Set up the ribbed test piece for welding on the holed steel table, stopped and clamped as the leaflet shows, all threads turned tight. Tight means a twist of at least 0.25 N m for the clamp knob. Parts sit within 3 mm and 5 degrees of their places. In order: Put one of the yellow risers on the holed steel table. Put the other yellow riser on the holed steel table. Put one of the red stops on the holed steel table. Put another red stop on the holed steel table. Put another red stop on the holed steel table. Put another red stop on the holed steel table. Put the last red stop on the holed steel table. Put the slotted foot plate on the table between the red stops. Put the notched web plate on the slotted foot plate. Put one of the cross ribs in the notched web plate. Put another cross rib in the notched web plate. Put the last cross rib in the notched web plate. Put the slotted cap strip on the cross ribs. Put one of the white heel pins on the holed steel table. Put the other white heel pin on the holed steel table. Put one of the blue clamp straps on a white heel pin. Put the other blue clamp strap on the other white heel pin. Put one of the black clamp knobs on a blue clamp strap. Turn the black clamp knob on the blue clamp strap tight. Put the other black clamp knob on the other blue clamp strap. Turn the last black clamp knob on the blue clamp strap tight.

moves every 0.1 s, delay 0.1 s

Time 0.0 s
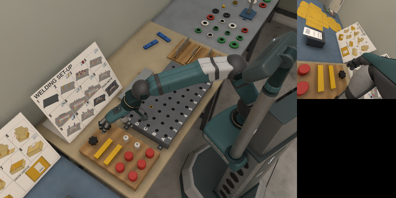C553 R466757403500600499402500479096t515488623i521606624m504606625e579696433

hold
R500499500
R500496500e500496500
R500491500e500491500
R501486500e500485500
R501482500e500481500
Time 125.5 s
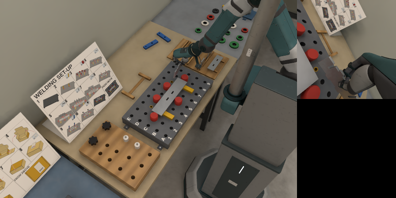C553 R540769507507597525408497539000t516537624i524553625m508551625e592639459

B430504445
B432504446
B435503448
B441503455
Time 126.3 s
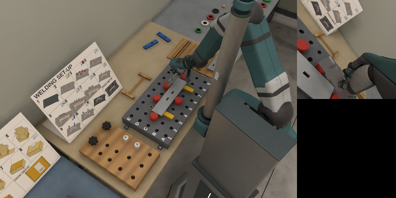C553 R536769491513597522421497562000t516537624i524553625m508551625e575639433

hold
hold
Rt500520492m500489493
hold
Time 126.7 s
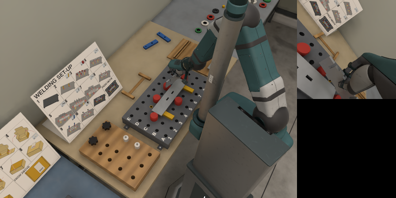C553 R535769490514597522423497563000t516538624i524554625m505551625e573639431

hold
R498499494500499500500 B500500500
R496500489499497499500t499520492i498493497m502490495
R492501481499495498500
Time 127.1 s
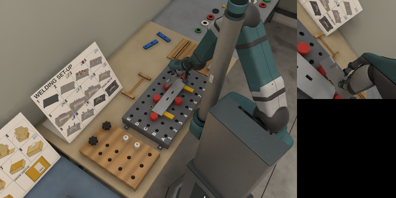C553 R534770488514597522422497563000t516538624i524554625m503550624e572639430

R488502475499494498500
R485504469498492498500
R484505466498491497500m501489493
R487509471498492497500
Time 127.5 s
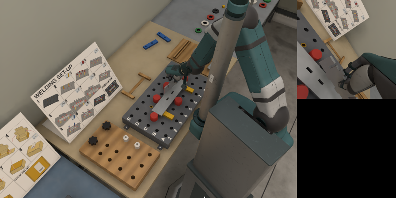C553 R529771478515597521416501555000t516538624i524554625m504551625e568638426

R491512480499495498500
R495510491
R497504497500499500500t498520492i499492497
R499500499
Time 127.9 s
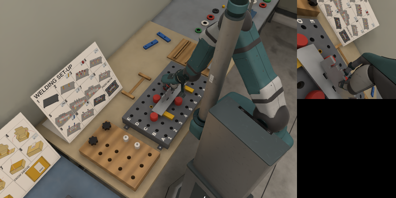C553 R526775471515597521413503549000t516538624i524554625m502550624e565640426

hold
hold
hold
R499499499499499498500
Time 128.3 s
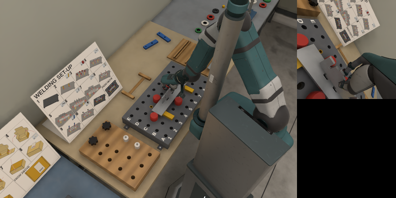C553 R526776471515597521413503549000t515537624i525554625m502550624e565640426

R497500497499496496500
R497501497499495495500t497520492m503489494
R499503498
R501504500
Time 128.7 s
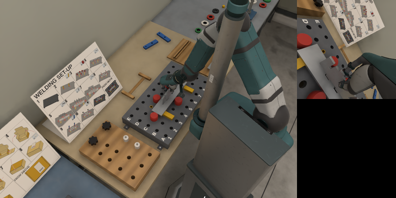C553 R525777470519596520411509544000t514537624i524554625m502551624e564640426

R502504501
R502505500m503488492
R503506500
R500499499
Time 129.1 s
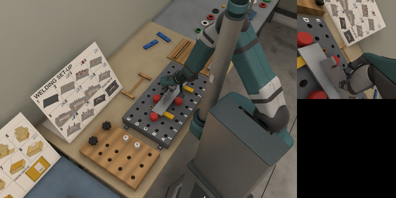C553 R526778471519596520411508544000t514537624i524553625m508551624e564641427

Rm497491495
hold
hold
Rt500520492m498488494
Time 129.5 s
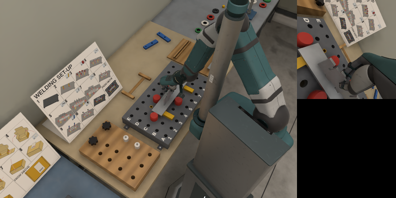C553 R525777470519596520411509544000t513537624i524553625m506552625e564641427

hold
hold
R501501500t502520492m502487492
R502504501
